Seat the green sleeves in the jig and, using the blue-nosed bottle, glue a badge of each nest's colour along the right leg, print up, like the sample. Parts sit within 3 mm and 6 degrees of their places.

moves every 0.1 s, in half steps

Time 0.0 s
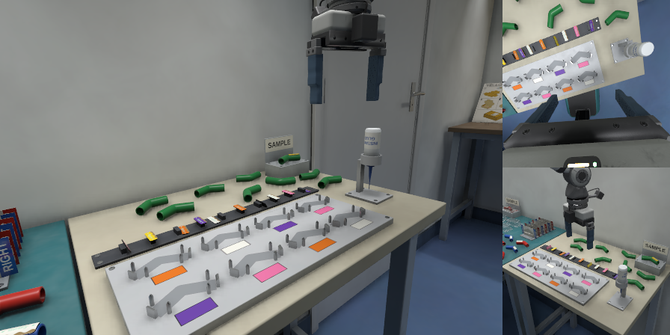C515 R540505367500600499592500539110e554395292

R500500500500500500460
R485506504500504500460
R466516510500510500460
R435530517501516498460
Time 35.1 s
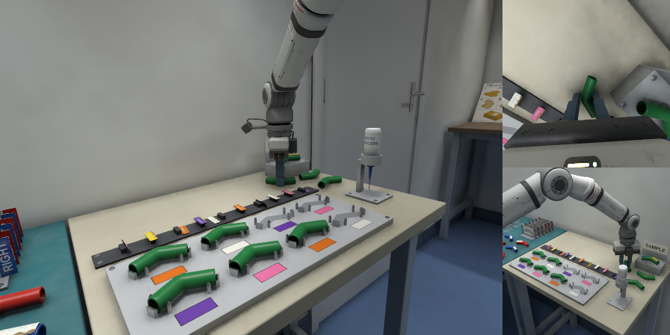C515 R518560426500600500515500599024e537451350

R498474496500506500500
R498452486500516500500
R494444461502544501500
R487458433500574500500
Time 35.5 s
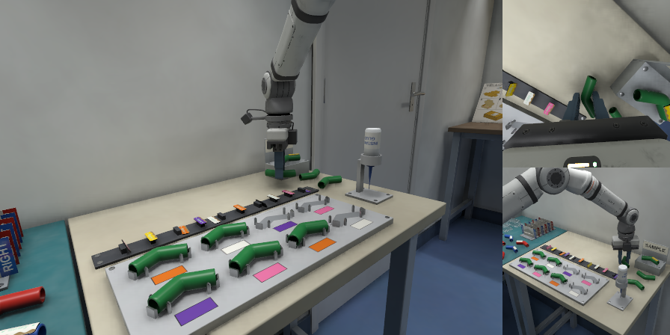C515 R517552423500600500529500596023e537444347

R484476417500594500500
R484492411499600502500
R484498411499604502500
R482500410499604502500
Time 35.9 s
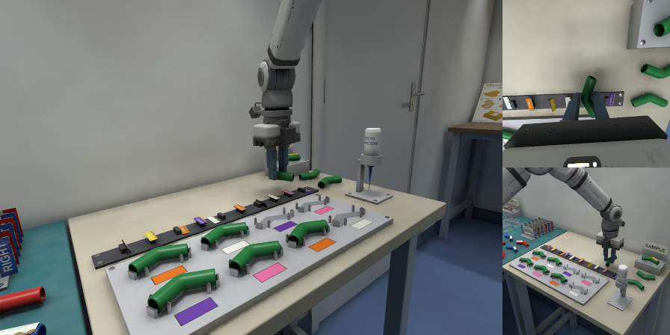C515 R514549405500600500583500556023e536431338

R482500410498604499500
R483500408498604499500
R484498411499604502500
R484500411499604502500
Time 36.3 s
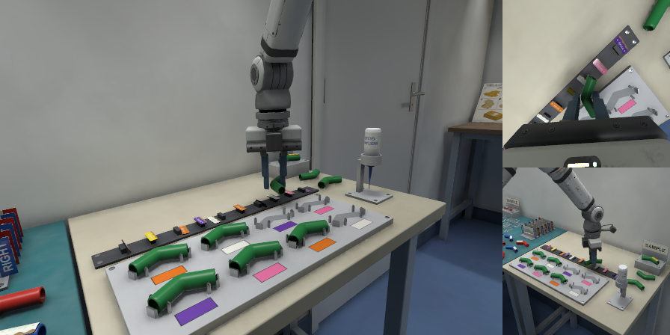C515 R511549387500600500599500487023e533422329

R484500411499602502500
R484502414500598500500
R487510431500580500500
R491518451498558499500
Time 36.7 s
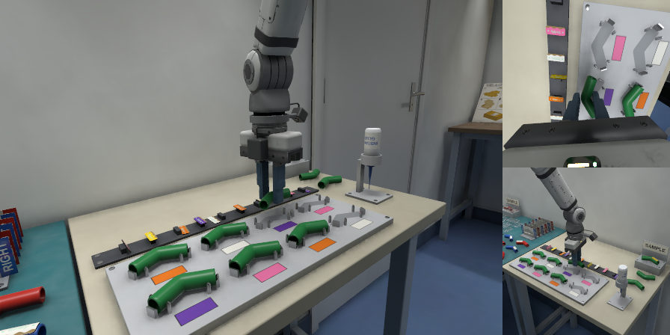C515 R508550370500600500570500429023e531416321

R497522478497530500500
R499518492
R500518500
R500518500500500500500
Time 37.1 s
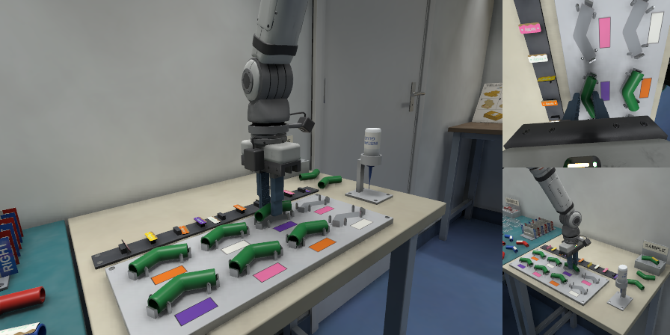C515 R507554367500600499560499420023e530417322

R500516500
R500510500
hold
hold
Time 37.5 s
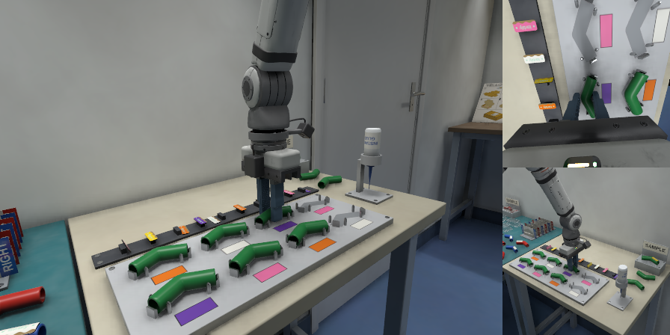C515 R507556367500600499560499420023e529419324

R500502500502500501513
hold
R500502500500500500500
hold
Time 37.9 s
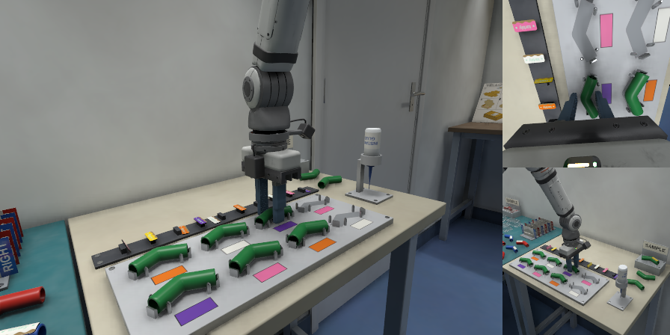C515 R507557367500600500560500420036e529419324

R500494500
R502470501
R507448510
R532452544
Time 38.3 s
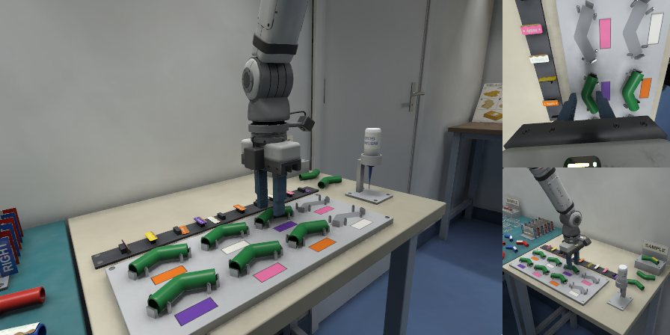C515 R508552368500600500560500420036e531416321

R559474578500502500500
R577492604
R581498609500502500500
R581498609
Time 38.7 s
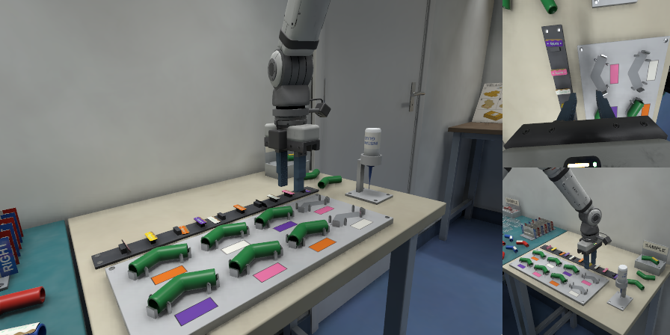C515 R521548386500600499559500419036e539419328

R581500609501502498500
R583500610
R581500609501502498500
R581500606
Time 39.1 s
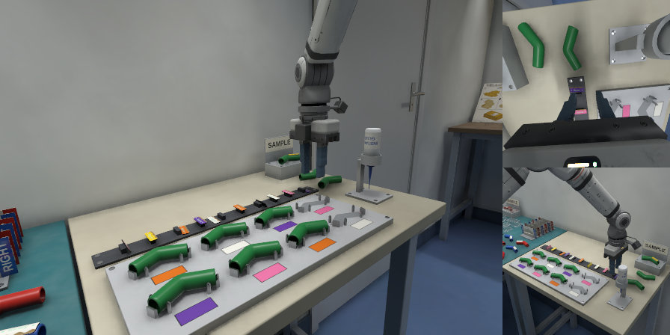C515 R537548409500600499558499419036e548429339

R574504599500502500500
R552520571
R529534539
R509528512
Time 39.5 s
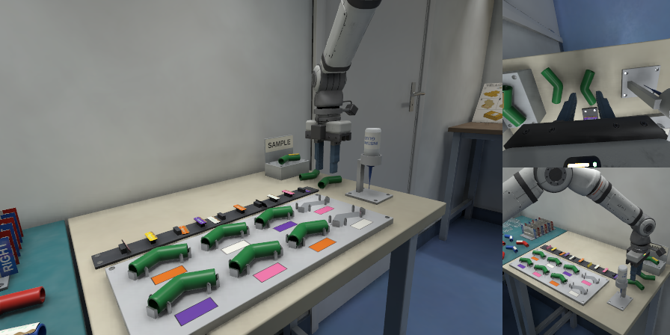C515 R548552424500600498557499418036e554441348

R503510502
hold
hold
hold
R500520500
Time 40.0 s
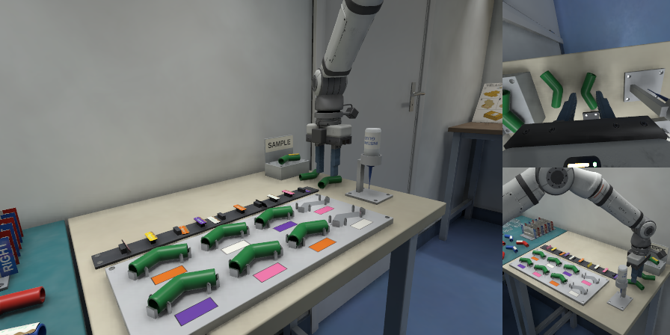C515 R549553424500600499557499418036e554442348

R499538502
R499538502
R499520502502500501486
hold
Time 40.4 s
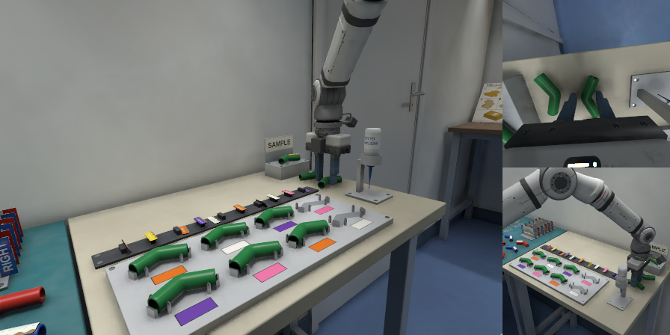C515 R548559425500600499557500418036e554445350

R501502498
hold
hold
hold
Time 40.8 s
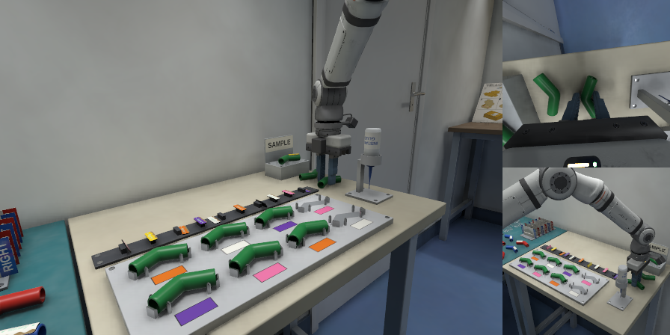C515 R548560425499600500557500418024e554445350

R500496497
R499476492500500500497
R497452480
R492446447
